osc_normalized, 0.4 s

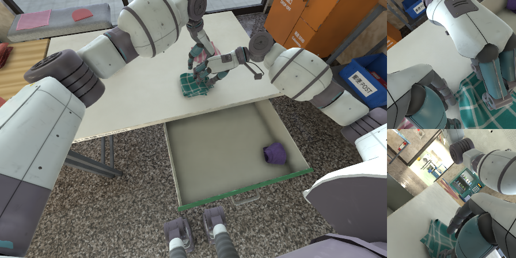R 665 -187 842, 23 45 -86, -2 89 46, 36, tips 26 27 154, 30 83 154, 6 84 154. L 761 -177 842, 2 41 -91, 0 91 41, 28, tips 21 -34 153, 30 -83 155, 5 -82 154. Base. Head -15 64. Camera 201 -16 1355, 42 -11 -90, -26 -97 0

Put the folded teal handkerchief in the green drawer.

[-0.005, 0.038, 0.173, -0.065, 0.030, 0.000, 0.49, -0.028, 0.038, -0.006, 0.000, 0.000, 0.000, 0.000, 0.000, 0.000, 0.005, 0.012, 0.167, -0.014, 0.003, 0.000, 0.54, 0.000, 0.000, 0.000, 0.001, 0.007, 0.002, 0.000, 0.000, 0.000, 0.000, 0.000, 0.000, 0.000, 0.000]
